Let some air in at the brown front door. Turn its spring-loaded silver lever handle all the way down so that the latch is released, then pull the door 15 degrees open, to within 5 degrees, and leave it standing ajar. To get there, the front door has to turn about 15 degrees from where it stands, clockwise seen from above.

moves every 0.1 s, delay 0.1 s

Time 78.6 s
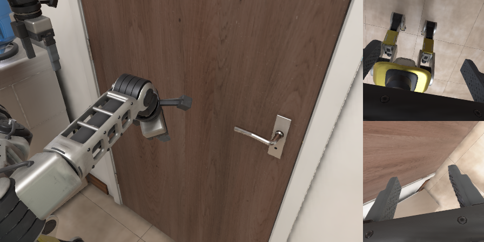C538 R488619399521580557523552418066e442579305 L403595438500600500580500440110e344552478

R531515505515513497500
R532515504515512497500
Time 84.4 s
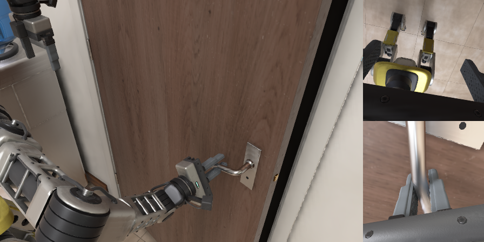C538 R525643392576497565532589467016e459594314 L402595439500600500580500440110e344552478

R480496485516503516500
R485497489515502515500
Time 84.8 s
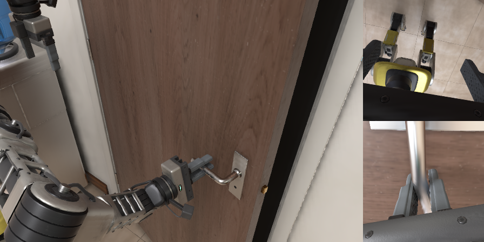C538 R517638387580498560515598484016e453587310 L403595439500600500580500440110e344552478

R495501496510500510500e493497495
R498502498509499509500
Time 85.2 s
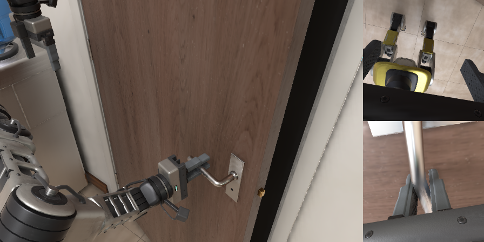C538 R515637386580499560506600495017e450586308 L403595439500600500580500440110e344552478

hold
hold
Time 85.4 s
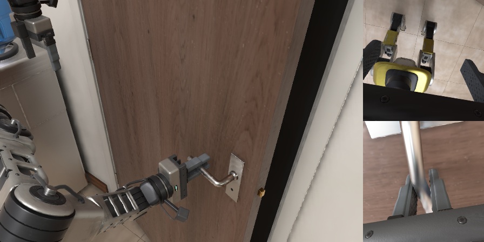C538 R515637386580500560504600496017e449585308 L403595439500600500580500440110e344552478

R500501499505500504540
R498501498505500504540
R494500495504499503540
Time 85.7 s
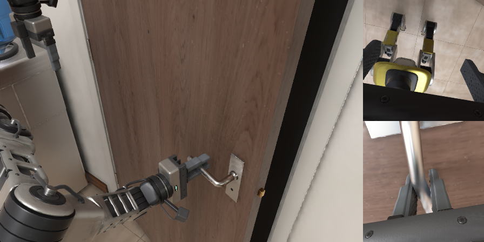C538 R515637386580500560503600497023e450585308 L403595439500600500580500440110e344552478

R489499493502499501540
R480500485501500501540
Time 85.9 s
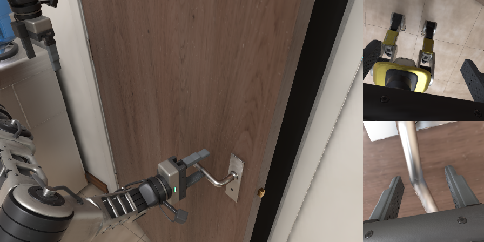C538 R514637385580500560501600499063e449584307 L403595438500600500580500440110e344552478

R471501478501500501518
R467500475
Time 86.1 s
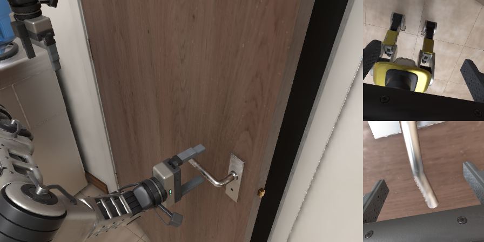C538 R510637382580500560500600500103e446582306 L403595438500600500580500440110e344552478

R468500477
R475501482
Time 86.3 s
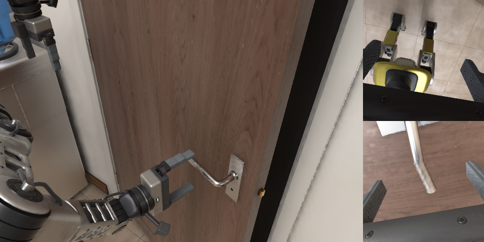C538 R503637376580500560500600500110e442578305 L403595438500600500580500440110e344552478

R484500488
R492500494
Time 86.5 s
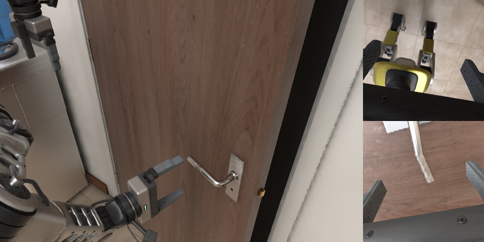C538 R497637372580500560500600500110e439575305 L403595438500600500580500440110e344552478

hold
hold
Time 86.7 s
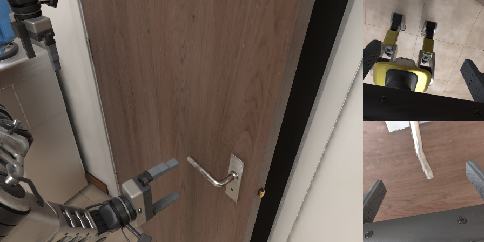C538 R495637371580500560500600500110e438574305 L403595438500600500580500440110e344552478

hold
hold
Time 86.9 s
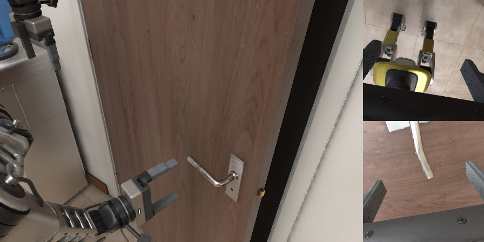C538 R495637371580500560500600500110e438574305 L403595438500600500580500440110e344552478

hold
hold
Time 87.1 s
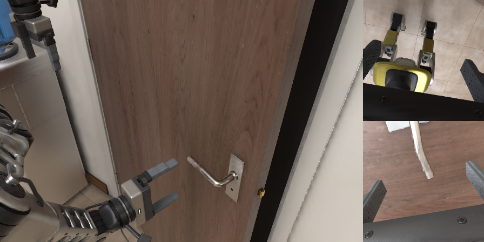C538 R495637371580500560500600500110e438574305 L403595438500600500580500440110e344552478

hold
hold
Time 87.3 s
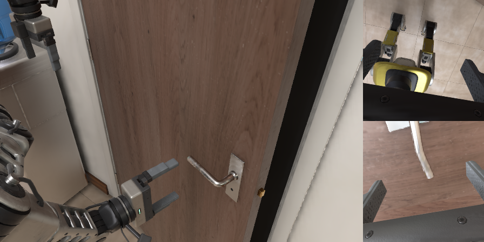C538 R495637371580500560500600500110e438574305 L403595438500600500580500440110e344552478

hold
hold
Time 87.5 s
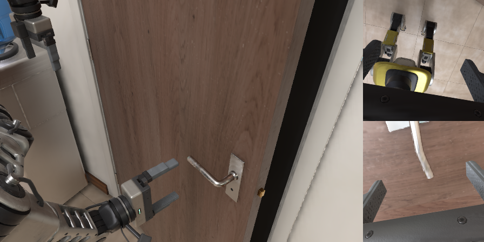C538 R495637371580500560500600500110e438574305 L403595438500600500580500440110e344552478

done
